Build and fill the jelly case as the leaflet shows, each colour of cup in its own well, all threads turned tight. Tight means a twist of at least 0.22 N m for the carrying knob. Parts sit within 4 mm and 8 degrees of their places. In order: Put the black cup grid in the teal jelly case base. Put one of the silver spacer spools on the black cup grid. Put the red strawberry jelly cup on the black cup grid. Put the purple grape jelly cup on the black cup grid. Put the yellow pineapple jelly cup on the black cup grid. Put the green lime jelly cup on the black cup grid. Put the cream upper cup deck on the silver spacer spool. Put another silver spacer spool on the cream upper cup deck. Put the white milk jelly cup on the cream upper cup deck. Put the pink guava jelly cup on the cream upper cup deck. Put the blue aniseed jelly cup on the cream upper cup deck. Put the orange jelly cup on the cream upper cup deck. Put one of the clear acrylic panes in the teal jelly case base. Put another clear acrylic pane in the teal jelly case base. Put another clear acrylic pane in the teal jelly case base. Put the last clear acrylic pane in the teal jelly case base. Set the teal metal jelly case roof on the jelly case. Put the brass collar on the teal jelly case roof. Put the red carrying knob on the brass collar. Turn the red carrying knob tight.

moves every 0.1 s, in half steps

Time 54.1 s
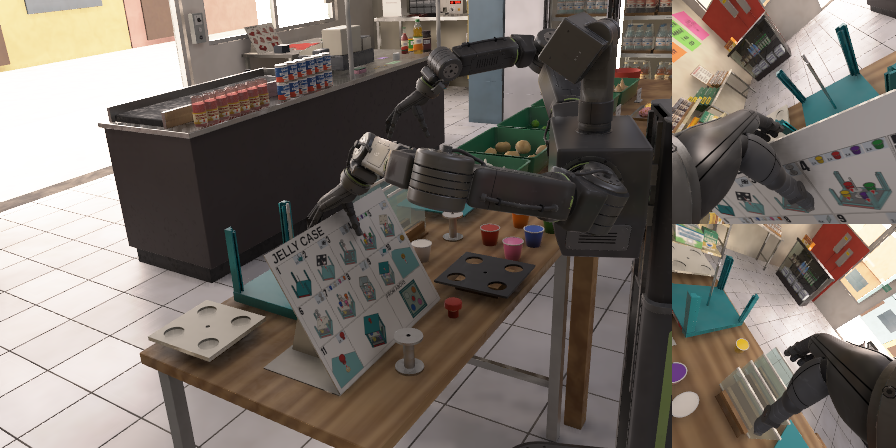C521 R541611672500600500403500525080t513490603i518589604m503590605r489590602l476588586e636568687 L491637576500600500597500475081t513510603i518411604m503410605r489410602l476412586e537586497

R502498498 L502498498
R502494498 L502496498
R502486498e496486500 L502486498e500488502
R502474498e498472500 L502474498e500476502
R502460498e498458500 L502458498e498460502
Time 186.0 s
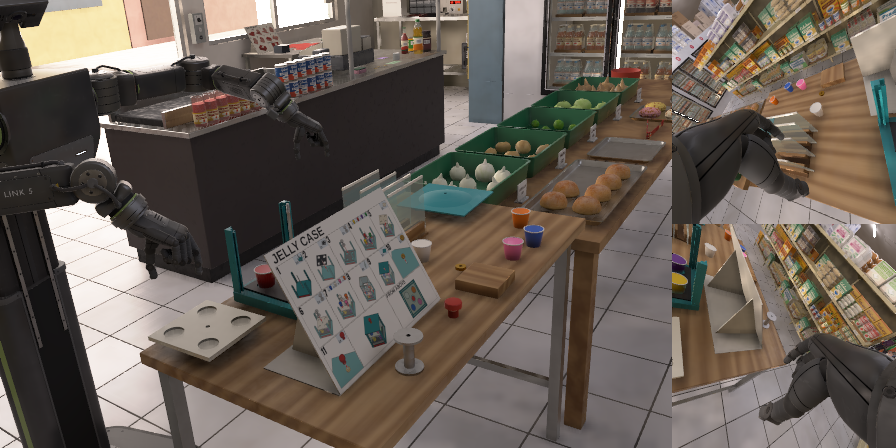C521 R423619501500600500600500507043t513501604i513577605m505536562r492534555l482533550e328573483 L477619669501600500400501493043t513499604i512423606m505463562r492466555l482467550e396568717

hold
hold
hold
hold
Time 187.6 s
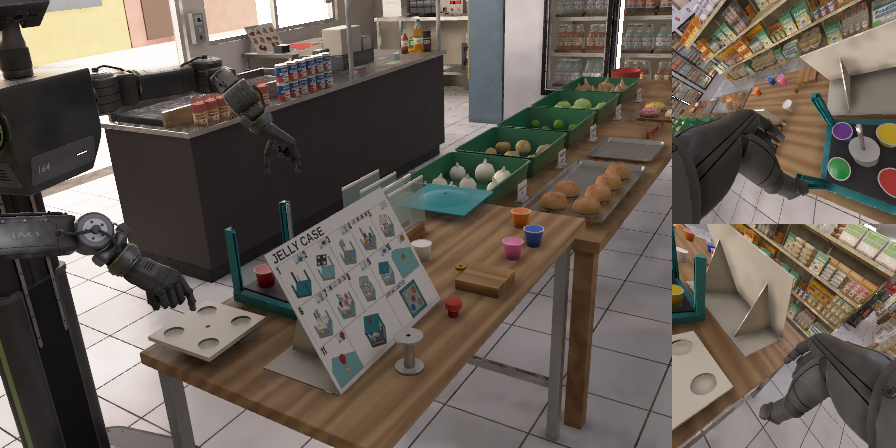C521 R412648523510597521596496474042t513502604i513577605m505536562r492534555l482533550e321587484 L458619638490599494402489484041t513498605i512424606m505463562r492466555l482467550e407567707

R453606578524534493500 L425498389493492514500e558448418
R455604576524534493500 L427498391495492514500e556442410
R455602574524534493500 L427498393495490514500e550434402
R459590566522532493500 L427498391493490514500e545434390
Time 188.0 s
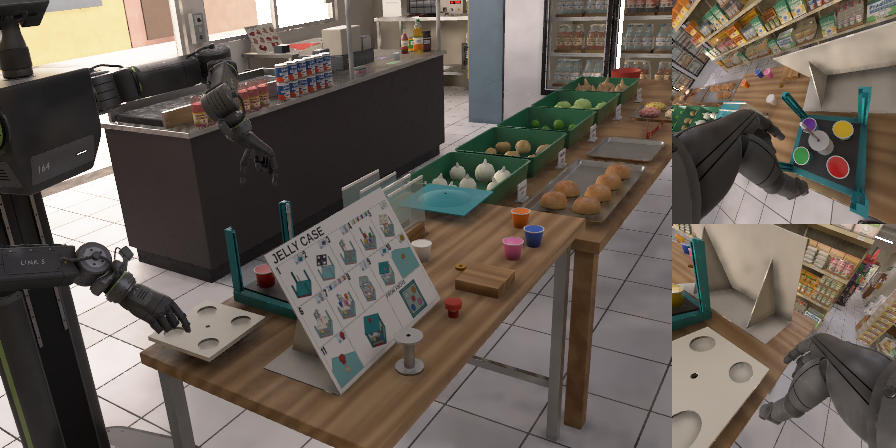C521 R405666536519593532589497455042t513502604i513577605m505536562r492534555l482533550e318602490 L445619618483598490404481479041t513498605i512424606m505463562r492466555l482467550e416558692

R465576557518526493500 L427500391493490514500e535428383
R476546537 L430508397493490512500e527434381
R487524517506508498500 L436520407493490512500e521460391
L449548426493490514500e520502411
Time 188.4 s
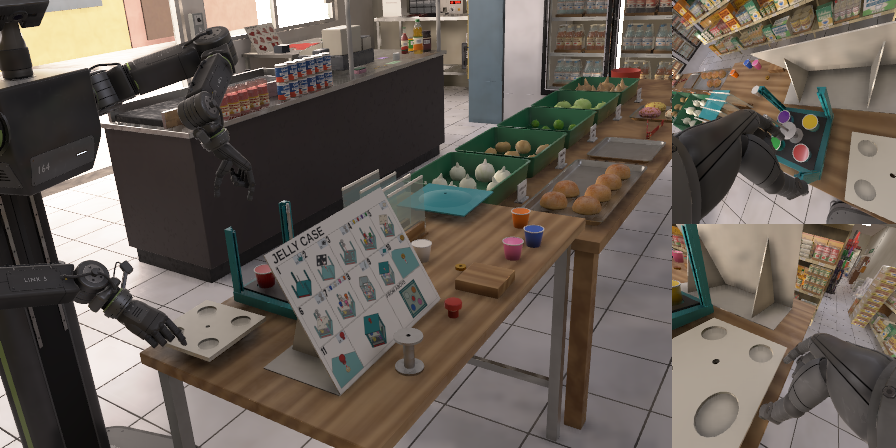C521 R401676544526589537583499445042t513502604i513577605m505536562r492534555l482533550e315611496 L433621600477596485407474474041t513498605i512424606m505463562r492466555l482467550e422547672

R500500502 L462578444493490514500e519536427
L474604461493492514500
L479620473493492512500
L483626477493490512500
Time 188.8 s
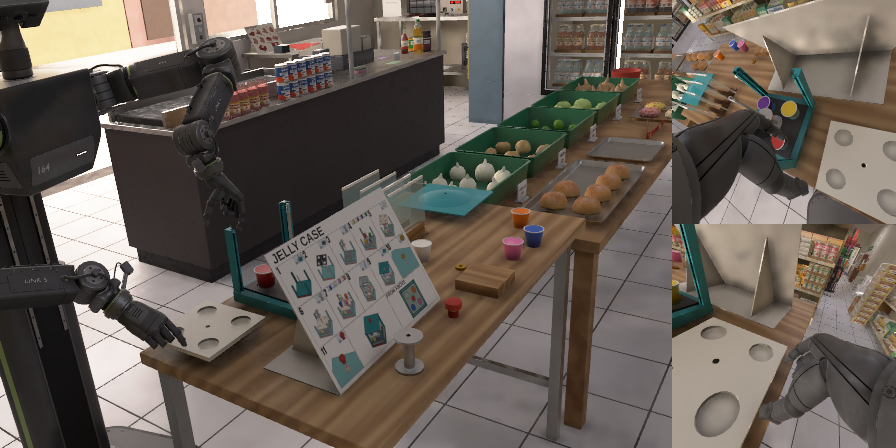C521 R401677544526589538583500444042t513502604i513577605m505536562r492534555l482533550e315611496 L427637591470593481411465470041t513498605i512424606m505463562r492466555l482467550e425555661

L483630479493490512500e510586460
L483630479493490512500e502590460
L483628479493490512500e498586464
L487614483494492510500
